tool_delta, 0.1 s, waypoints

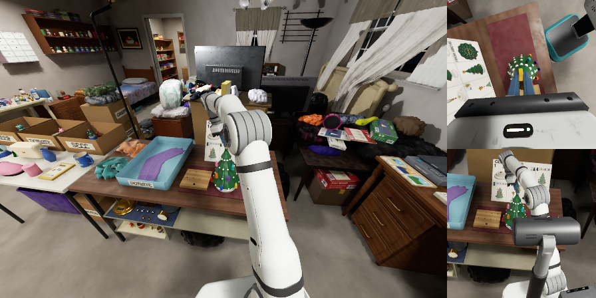R 14 411 638, 33 94 -12, -33 0 -94, 7. Camera 715, 0 57 82, 100 0 0

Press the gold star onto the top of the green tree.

R500500500500500499493
